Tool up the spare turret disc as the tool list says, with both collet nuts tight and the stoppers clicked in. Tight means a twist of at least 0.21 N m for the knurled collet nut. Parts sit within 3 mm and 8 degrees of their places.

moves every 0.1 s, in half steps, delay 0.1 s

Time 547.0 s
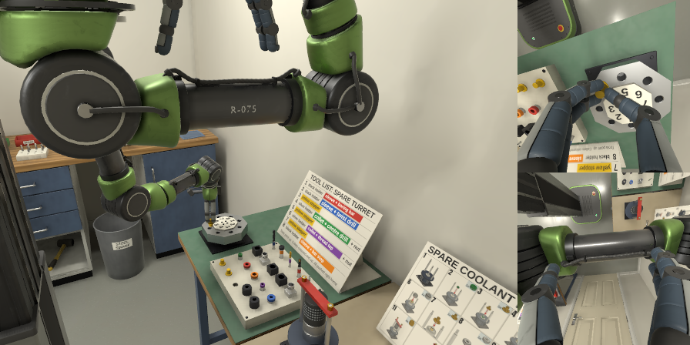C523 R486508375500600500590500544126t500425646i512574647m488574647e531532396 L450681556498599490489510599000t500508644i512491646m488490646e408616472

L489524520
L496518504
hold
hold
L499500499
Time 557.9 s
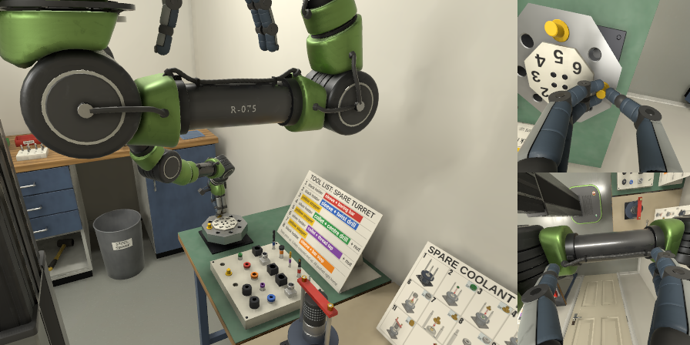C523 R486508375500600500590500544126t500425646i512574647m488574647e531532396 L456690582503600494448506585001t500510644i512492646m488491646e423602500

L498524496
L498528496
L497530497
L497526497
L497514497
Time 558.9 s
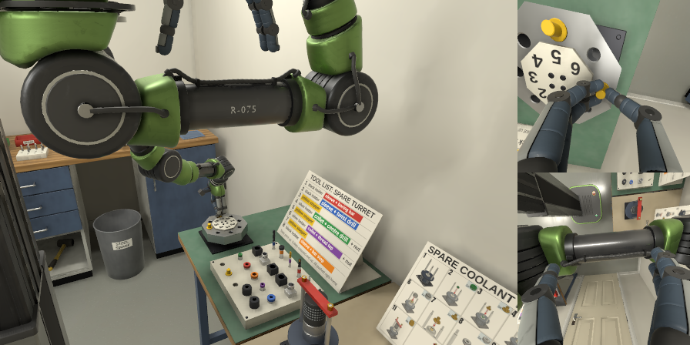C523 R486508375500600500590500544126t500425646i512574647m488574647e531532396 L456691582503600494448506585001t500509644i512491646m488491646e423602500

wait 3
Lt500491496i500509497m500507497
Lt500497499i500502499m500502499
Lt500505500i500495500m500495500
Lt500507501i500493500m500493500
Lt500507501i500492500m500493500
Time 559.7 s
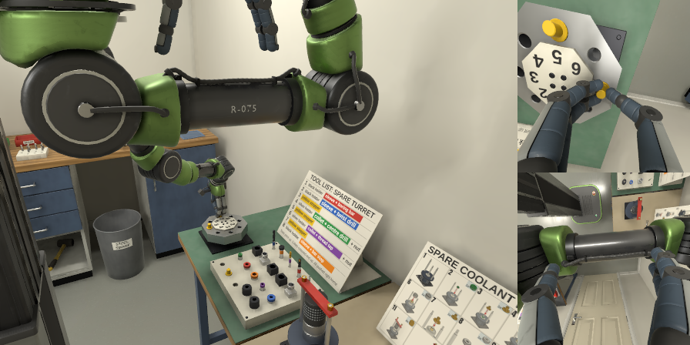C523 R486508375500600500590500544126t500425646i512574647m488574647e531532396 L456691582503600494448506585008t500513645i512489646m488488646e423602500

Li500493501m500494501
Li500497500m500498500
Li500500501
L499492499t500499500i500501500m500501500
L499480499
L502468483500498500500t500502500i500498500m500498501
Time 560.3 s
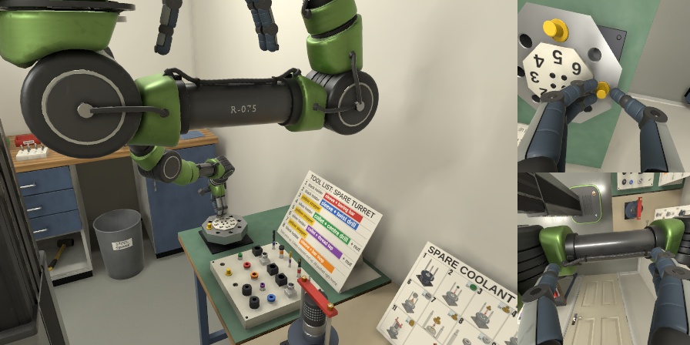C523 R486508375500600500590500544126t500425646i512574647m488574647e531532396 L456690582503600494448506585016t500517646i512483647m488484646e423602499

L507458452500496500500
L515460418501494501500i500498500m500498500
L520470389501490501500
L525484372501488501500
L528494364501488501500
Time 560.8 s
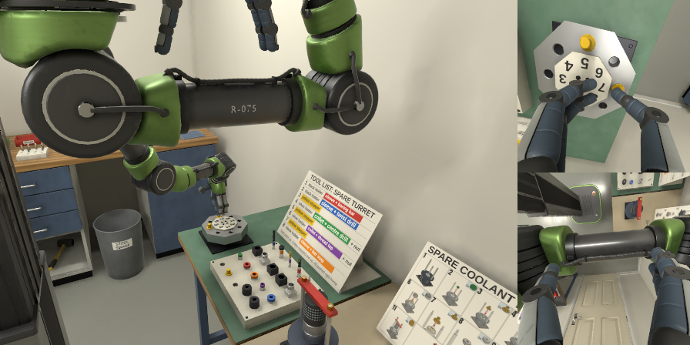C523 R486508375500600500590500544126t500425646i512574647m488574647e531532396 L458683569502600495444505583020t500519646i512482647m488482647e418610484

L528502361501488501500
L528506361501488501500
L526512362501488501500
L526514362501488501500
L528516364501488501500
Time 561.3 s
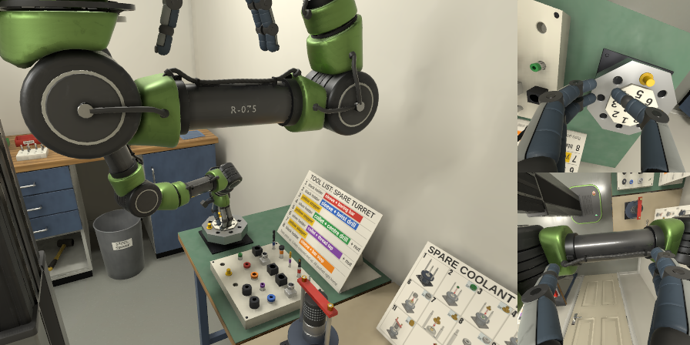C523 R486508375500600500590500544126t500425646i512574647m488574647e531532396 L464684541502600498437503578020t500519646i512482647m488482647e411616467

L528518364501488501500
L527522365501488501500
L527526365499488501500
L525530372499488501500
L523534383499490501500
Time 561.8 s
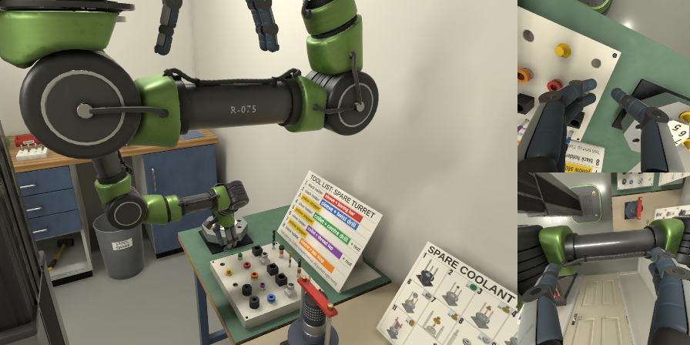C523 R486508375500600500590500544126t500425646i512574647m488574647e531532396 L470688513501600500430501572020t500519646i512482647m488482647e406617459

L516536408499492501500
L511538439
L505534469
L503526489
L500516497
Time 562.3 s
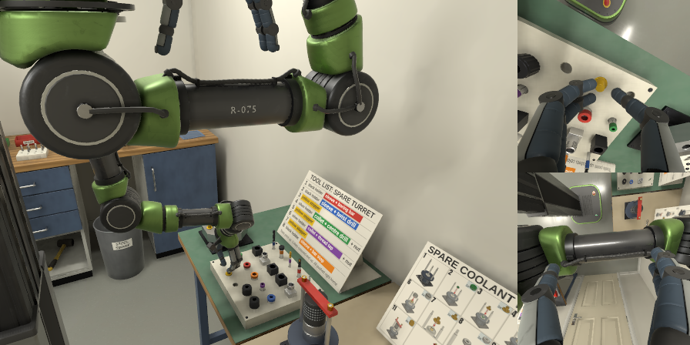C523 R486508374500600500590500544126t500425646i512574647m488574647e531532396 L473696497500600500427500569020t500519646i512482647m488482647e407617458

hold
hold
L499498499
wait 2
L499502499t500495500i500505500m500504500
Lm500505500
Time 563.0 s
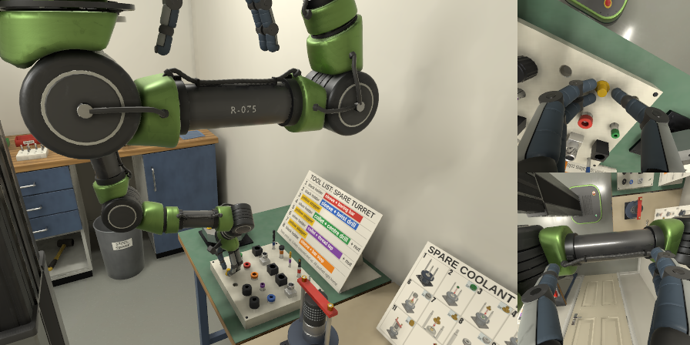C523 R486508375500600500590500544126t500425646i512574647m488574647e531532396 L473697497500600499427501569020t500519646i512482647m488482647e407617458

L497502500t500495500i500505500
Lt500495500i500506500m500505500
L497500500t500495500i500506500m500505500
Lt500495500i500506500m500505500
Lt500499500i500506500m500505500
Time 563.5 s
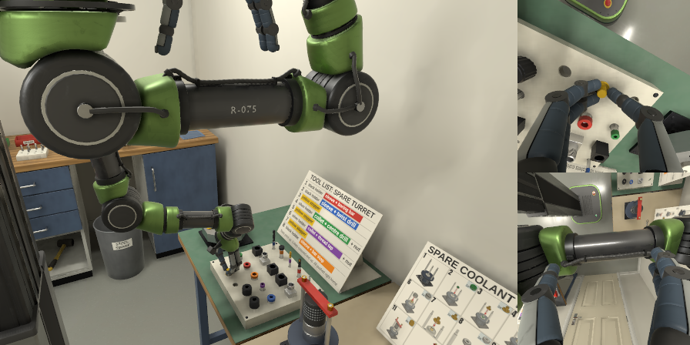C523 R486508375500600500590500544126t500425646i512574647m488574647e531532396 L473698497500600499427501569006t500512646i512489647m488489647e407617458

Lt500497499i500503499m500502499
L499500499t500492496i500506497m500505497
L499498499t500487494i500509495m500508496
L499488499t500486493i500510495m500509496
L499472501501498499500t500487494
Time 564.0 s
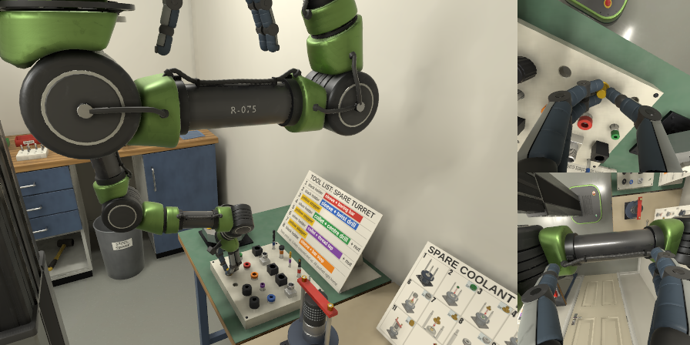C523 R486508375500600500590500544126t500425646i512574647m488574647e531532396 L473697497500600499427501569002t500510645i512491647m488491646e407617458

L497448511501494499500t500488495
L495428528500488500500
L493422560499478499500
L492428589496468499500
L491444611494460497500
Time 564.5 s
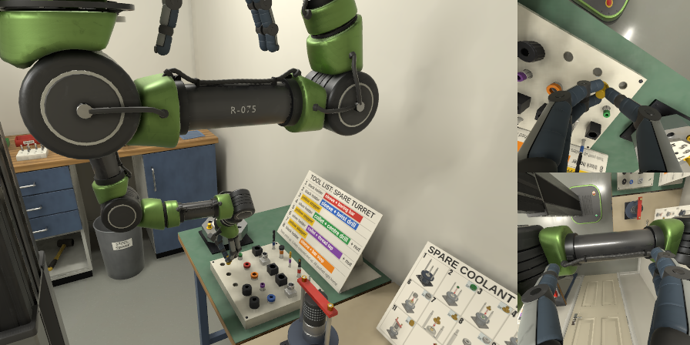C523 R486508374500600500590500544126t500425646i512574647m488574647e531532396 L472685505501600499421502561001t500509645i512491646m488490646e408617459

L492460622496456496500
L490476623496454496500
L490484623497454494500
L490492623497454494500
L489500622498454496500
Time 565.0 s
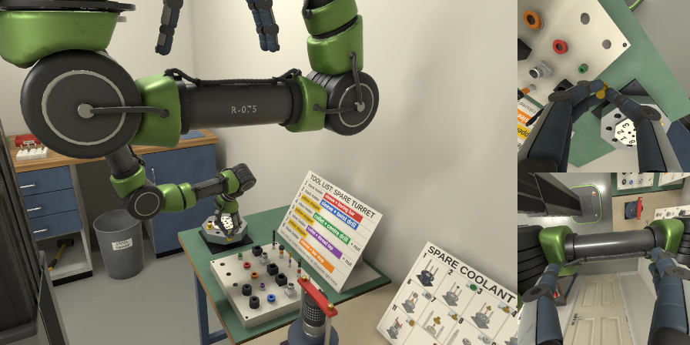C523 R486508375500600500590500544126t500425646i512574647m488574647e531532396 L471679533506600496404507529001t500509645i512491646m488490646e418614472

L489510616498456496500
L490518604498460496500
L493526577498472496500
L495530548500482497500
L496526521
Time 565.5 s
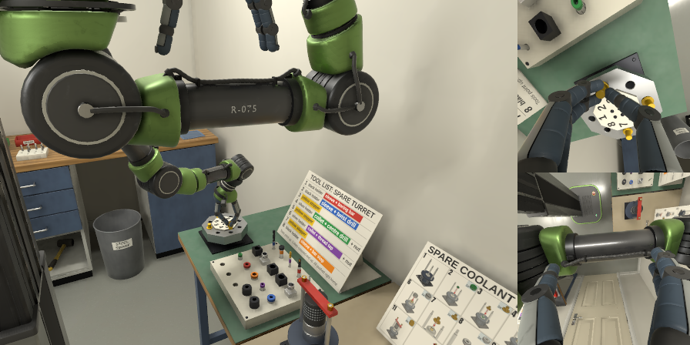C523 R486508375500600500590500544126t500425646i512574647m488574647e531532396 L470684551509599495401510507001t500509645i512491646m488490646e427607488

L497518506
hold
hold
hold
hold
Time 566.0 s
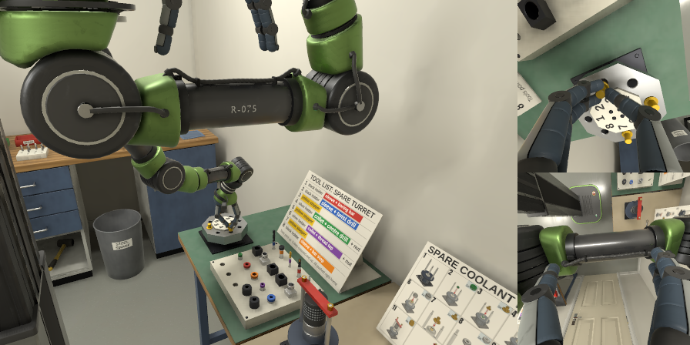C523 R486508375500600500590500544126t500425646i512574647m488574647e531532396 L470686552510599496401510506001t500509645i512491646m488490646e427606490

L498502496504500501500
L500504494507500501500
L498510493507500501500
L500514494
L500520497
L499522499
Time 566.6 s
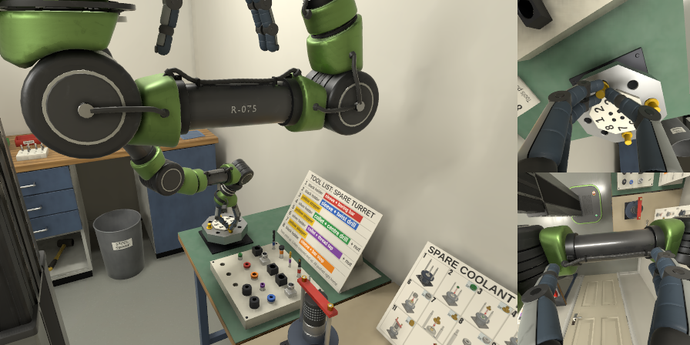C523 R486508375500600500590500544126t500425646i512574647m488574647e531532396 L470688551509600499401509506001t500509645i512491646m488490646e427606488

L499524499
L499524499t500491496i500508497m500508497
L497524497t500492497i500507498m500506498
L497528497t500491496i500508497m500507497
L497528497t500489496i500509497m500508497
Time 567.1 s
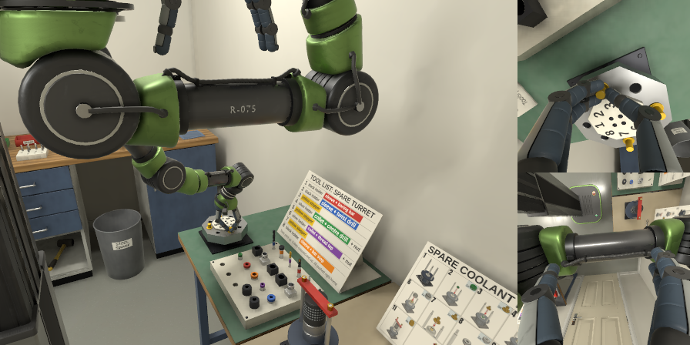C523 R486508374500600500590500544126t500425646i512574647m488574647e531532396 L470691551509600500401509506001t500509644i512492646m488491646e429605490

Lt500489495
L497514497m500508497
L497502497
L497496497
L497494497
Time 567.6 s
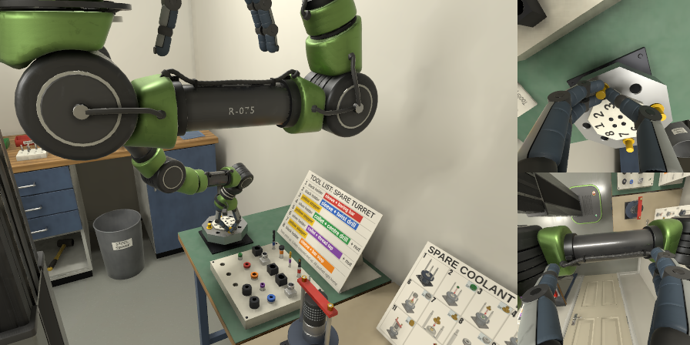C523 R486509374500600500590500544126t500425646i512574647m488574647e531532396 L470691551509600500401509506001t500509644i512492646m488491645e428606489

hold
hold
hold
hold
hold
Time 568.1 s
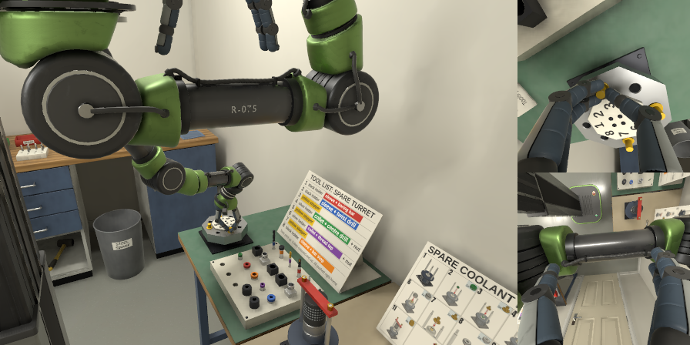C523 R486508375500600500590500544126t500425646i512574647m488574647e531532396 L470691551509600499401509506001t500509644i512492646m488491646e428606489

Li500509496
Lt500493497i500505497m500505498
Lt500501500i500498499m500499500
Lt500507501i500493500m500494500
Lt500508501i500493500m500494500
Lt500508501i500493501m500493501
Lt500503501
Li500499500m500499500
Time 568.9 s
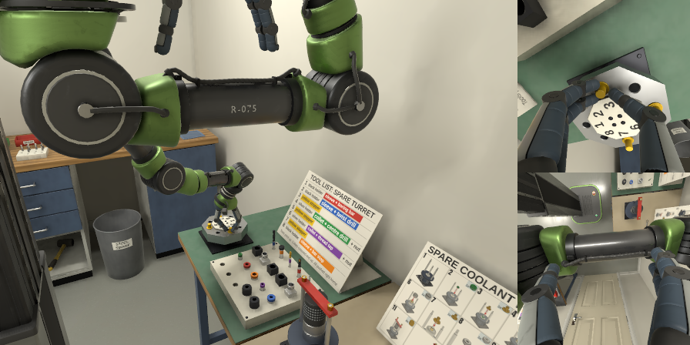C523 R486508375500600500590500544126t500425646i512574647m488574647e531532396 L470690551509600500401509506015t500517645i512484646m488484646e428606489

L499498499
L499488499t500501500m500501500
L501474496t500506500i500496500m500496500
L515460476500508500500t500507500i500494500m500494500
L533452451500516503500t500505500m500495500
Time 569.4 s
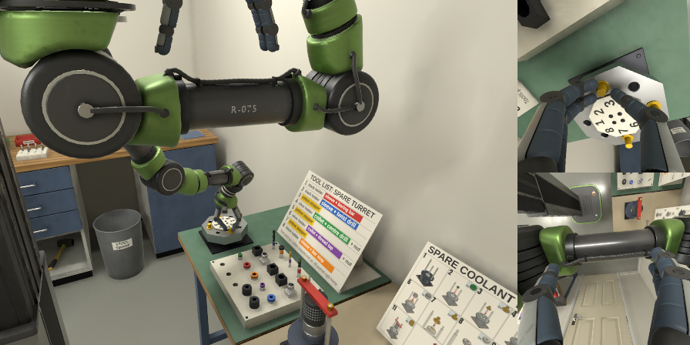C523 R486508375500600500590500544126t500425646i512574647m488574647e531532396 L471686550509600499401509508025t500522646i512480646m488480646e427607487

L552456422500526503500
L564464404500534503500
L574474394500538503500
L577482388500540503500
L578488389500538503500
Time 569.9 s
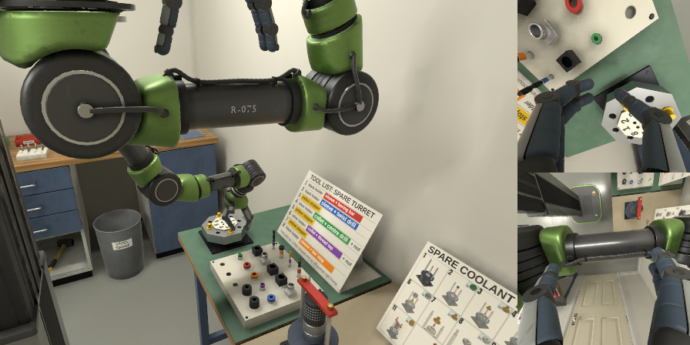C523 R486508375500600500590500544126t500425646i512574647m488574647e531532396 L484680532506600498405506529027t500523646i512478646m488478646e428610477

L578494386500538503500
L578496386500538503500
L578500386501540501500
L577502388501540501500
L577506388501540501500
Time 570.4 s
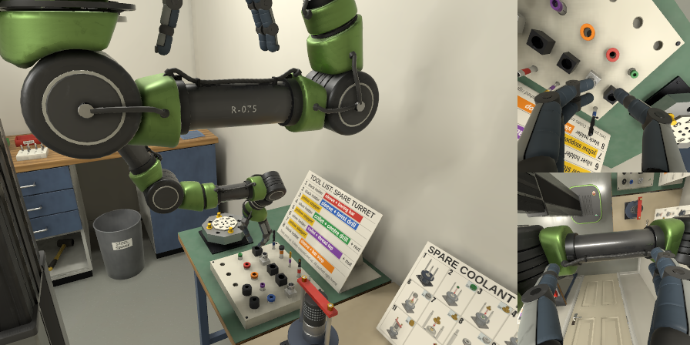C523 R486508375500600500590500544126t500425646i512574647m488574647e531532396 L500680508503600498416504555028t500523646i512478646m488478646e433610468

L577508388500540503500
L577512388500540503500
L577516391501538501500
L575522392501538501500
L570532398501536501500
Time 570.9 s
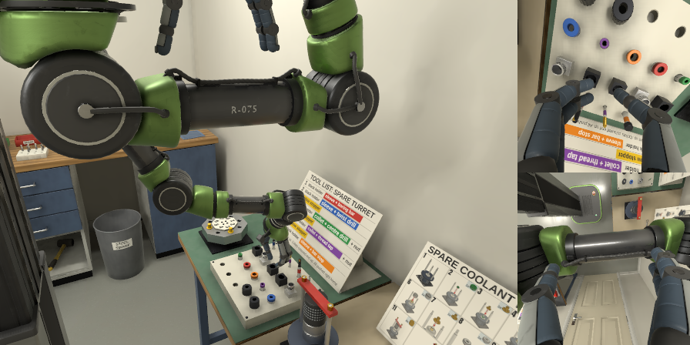C523 R486508375500600500590500544126t500425646i512574647m488574647e531532396 L516683485501600499435501576028t500523646i512478646m488478646e444605461

L559538409501532501500
L541544437500522500500
L520542464
L507532487
L498522496
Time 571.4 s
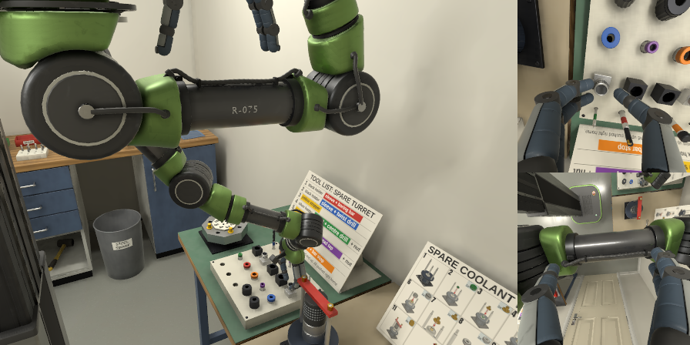C523 R486508374500600500590500544126t500425646i512574647m488574647e531532396 L525692473499600500447500585028t500523646i512478646m488478646e456597456

hold
hold
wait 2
L497498500
Lt500495500i500504500m500504500
L497500500i500505500m500505500
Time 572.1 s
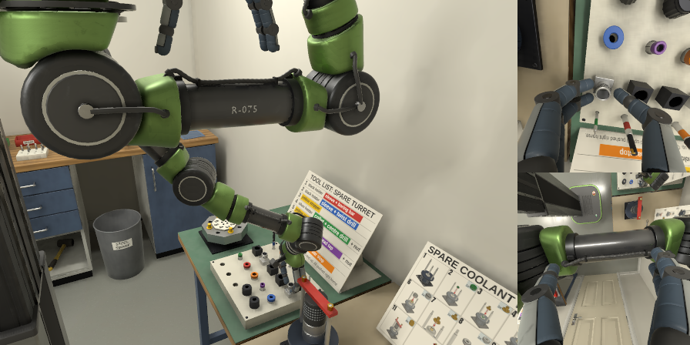C523 R486508374500600500590500544126t500425646i512574647m488574647e531532396 L525693472500600499447500585027t500523646i512478646m488478646e458596456

L494502500t500495500
Lt500495500i500505500m500505500
Lt500495500i500505500m500505500
Lt500499500m500505500
Lt500498499i500501500m500501500
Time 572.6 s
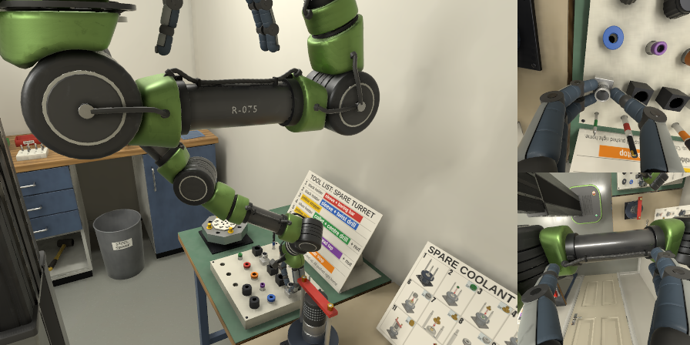C523 R486508374500600500590500544126t500425646i512574647m488574647e531532396 L524694472500600499447500585015t500517646i512484647m488485647e458596456

Lt500495498i500502499m500502499
Lt500491497i500504498m500504498
Lt500490496i500506497m500506497
L497496500
L497484500i500507498m500507498
L497468500t500492497
L496438502
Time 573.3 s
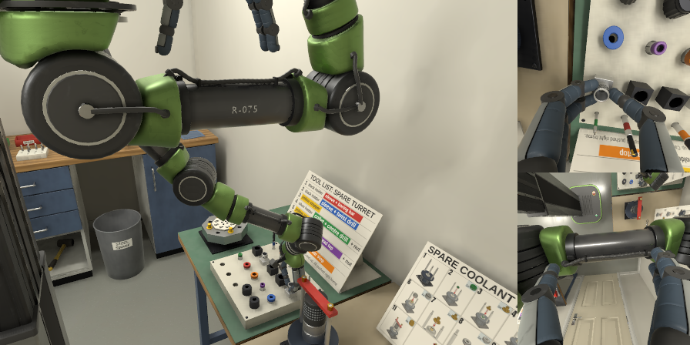C523 R486508374500600500590500544126t500425646i512574647m488574647e531532396 L524692472500600499447500585013t500515645i512484646m488485647e456597456

L493414504501502499500
L475402526500508500500
L452406551500516500500
L430424577500522500500
L416442594500526500500
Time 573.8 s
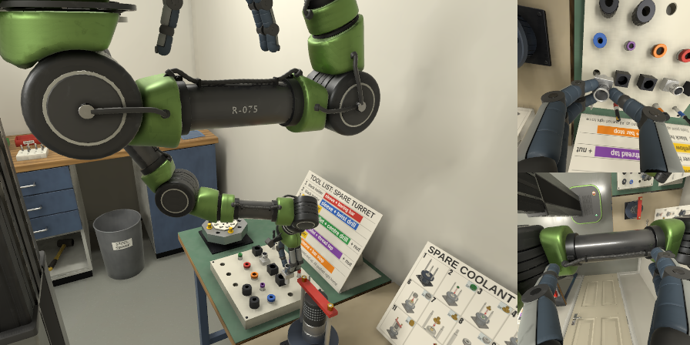C523 R486508374500600500590500544126t500425646i512574647m488574647e531532396 L519675479500600499453501588013t500515645i512484647m488485647e441607458

L410460603500530500500
L408472605500530500500
L406482607500532500500
L405488606500530500500
L405492606500532500500
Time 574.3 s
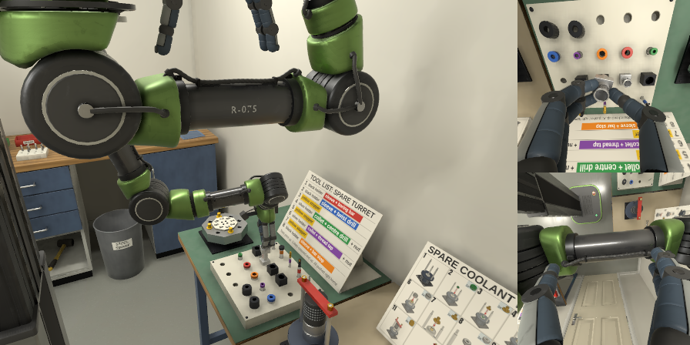C523 R486508375500600500590500544126t500425646i512574647m488574647e531532396 L501669501500600498473502596013t500515645i512484647m488485647e422614461

L405494606500530500500
L406498607501532499500
L406500607501532499500
L406504607501532499500
L405506606500530500500
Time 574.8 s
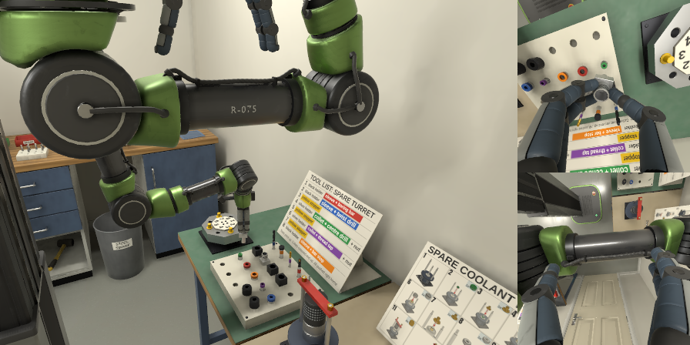C523 R486508375500600500590500544126t500425646i512574647m488574647e531532396 L482669524500600497496503600013t500515645i512484647m488485647e409617462

L405508606500530500500
L406512604503530500500t500493498i500508497m500508497
L413516600503530500500
L421520588503526500500
L441524565500520500500
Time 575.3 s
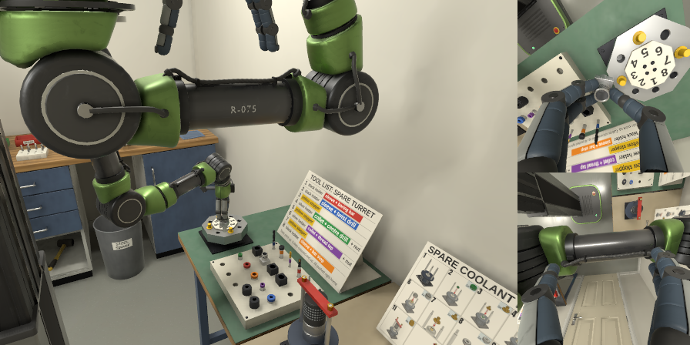C523 R486508375500600500590500544126t500425646i512574647m488574647e531532396 L464672545500600497517503598013t500515645i512485646m488486647e405617463

L461526541
L482524519501506499500
L492518506
hold
L497502497
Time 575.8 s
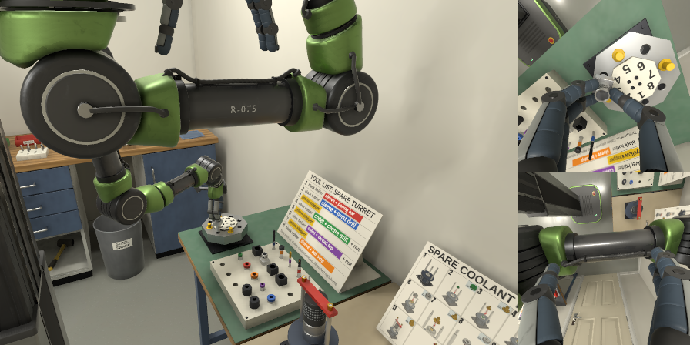C523 R486508375500600500590500544126t500425646i512574647m488574647e531532396 L459677551500600497523503597013t500515645i512485646m488486646e404617465

hold
hold
L500500500501500501500
L500502500503498503500
L500506500
L500510497
